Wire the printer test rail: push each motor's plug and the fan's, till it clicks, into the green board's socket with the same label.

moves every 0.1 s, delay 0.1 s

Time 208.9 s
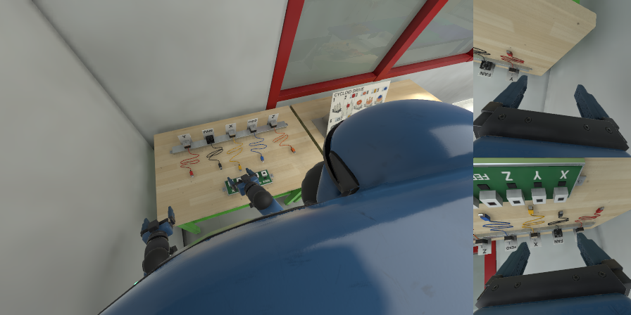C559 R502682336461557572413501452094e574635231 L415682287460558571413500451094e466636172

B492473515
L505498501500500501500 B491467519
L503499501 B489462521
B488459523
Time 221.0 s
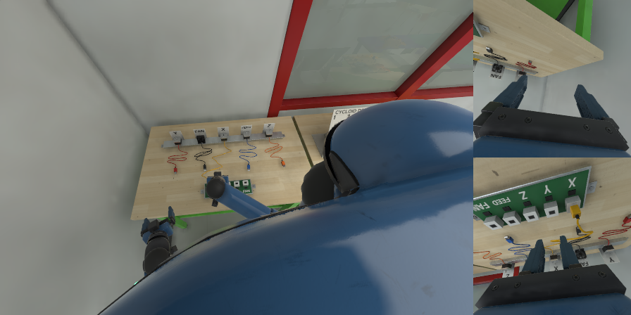C559 R480689336495586551400498493032e551651266 L414682287460557572413500451094e465635171

R538501530483502498500
R538502531482502498500
R537502531482501498500
R537503530483501498500
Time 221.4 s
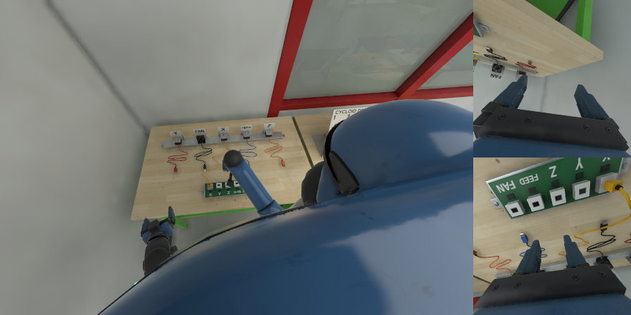C559 R497689350497596526400498496046e543652270 L414682287460557572413500451094e465635172

R536507528483502498500
R533513525483502498500
R526521519484501498500
R519527514486501498500
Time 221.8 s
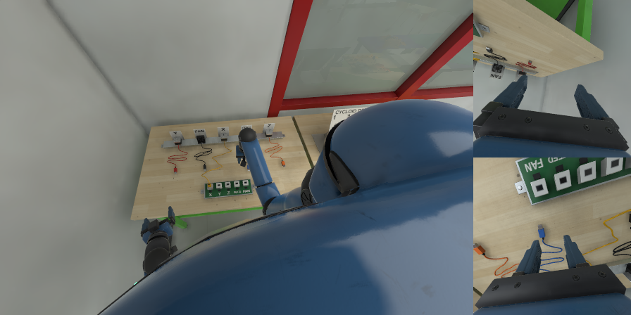C559 R512693362498600500400498498046e537650287 L414682287460558571413500451094e465635171

R512523509490501499500
R507515505494501499500
R503507502
R501502500
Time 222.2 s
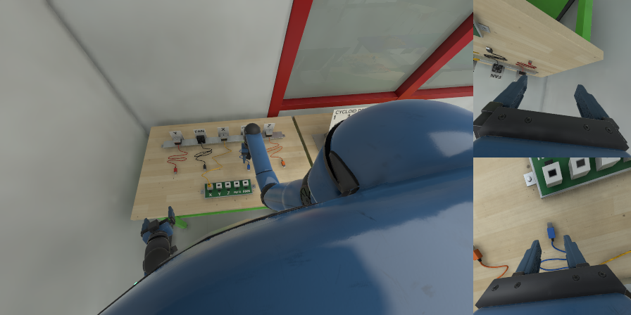C559 R518703366500599483400500499046e536648298 L414682287460558571413500451094e465635171

hold
R500499499500500500500
hold
R500501500499500500500
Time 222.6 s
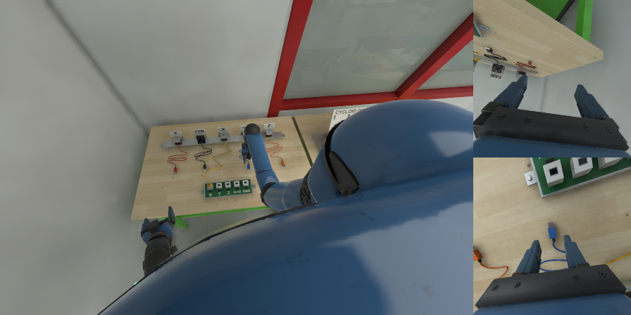C559 R519703366500598483400500499046e536648299 L414682287460557571413500451094e465635171

R500503500496500500500
R499505499492500500500
R499508497489500500500
R500509496486500500486
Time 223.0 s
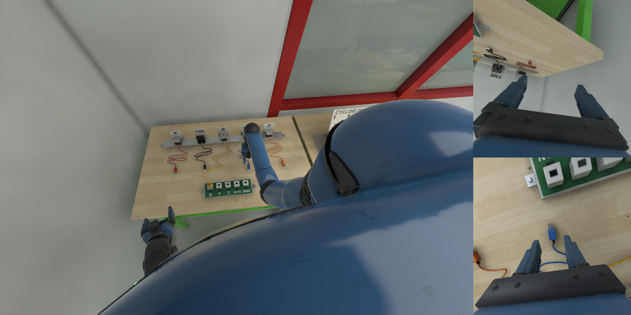C559 R518705366500597476400500499046e535647302 L414682287460557571413500451094e465636171

R500509497485500500500
R500509497485500500500
R500509497488499500500
R500509498491499500500
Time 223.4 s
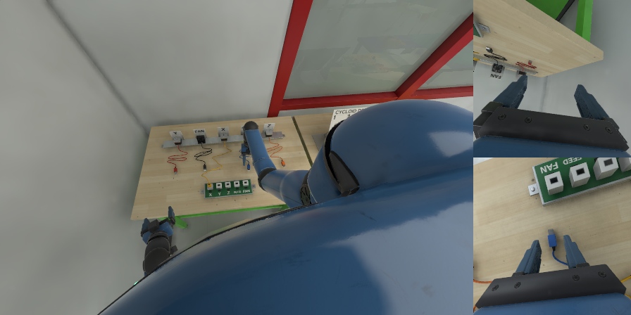C559 R518709364500589455400500499040e533641314 L414682287460558571413500451094e465635171

R500509499494500500500
R500508499496500500500
hold
R500501500
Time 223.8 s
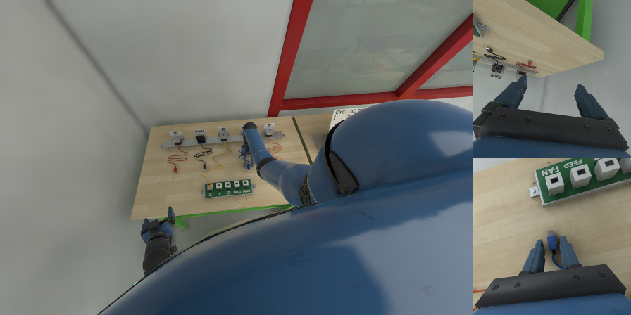C559 R518713364501584445400500498032e532636322 L414682287460558571413500451094e465635171

hold
R500500500500500500468
hold
hold
hold
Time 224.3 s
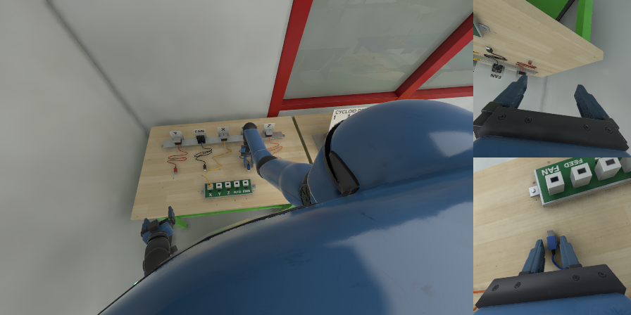C559 R518714364501584445400500498028e532636322 L414682287460558571413500451094e465636171

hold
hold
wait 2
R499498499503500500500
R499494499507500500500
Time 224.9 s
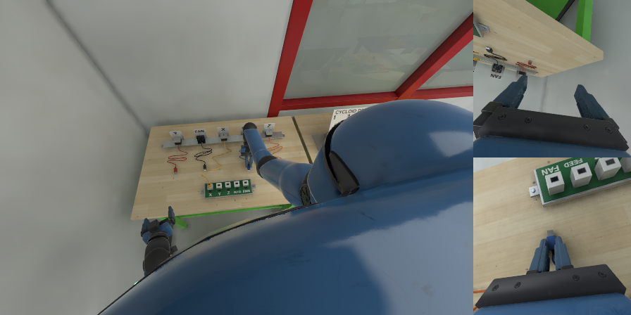C559 R518713364501584446400500498016e532636322 L414682287460558571413500451094e465636171

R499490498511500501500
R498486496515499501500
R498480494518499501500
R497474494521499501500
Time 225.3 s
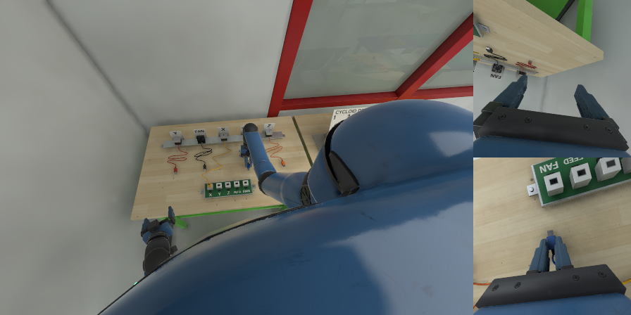C559 R517708363500593464400499497016e534644309 L414682287460558571413500451094e465635171

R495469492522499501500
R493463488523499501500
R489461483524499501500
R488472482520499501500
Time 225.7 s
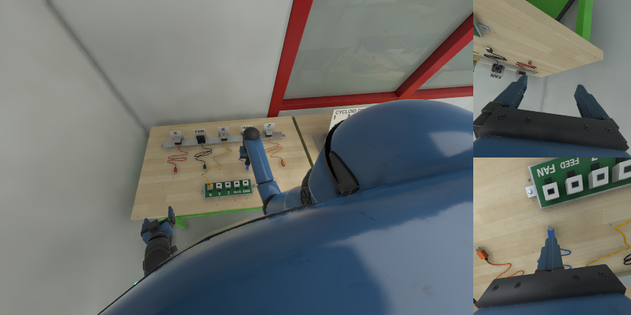C559 R515693358499600498400499496000e537650287 L414682287460558571413500451094e465635171

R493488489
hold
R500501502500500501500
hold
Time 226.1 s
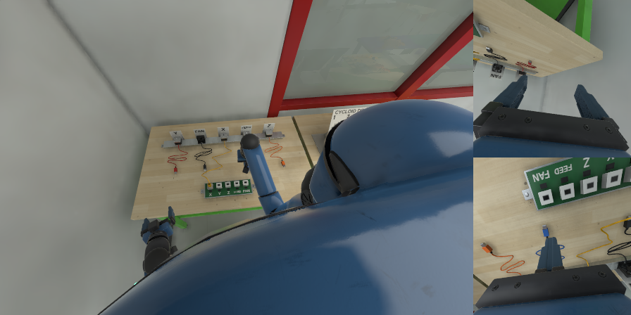C559 R512688355498599511400498495000e540652276 L414682287460557572413500451094e465636172

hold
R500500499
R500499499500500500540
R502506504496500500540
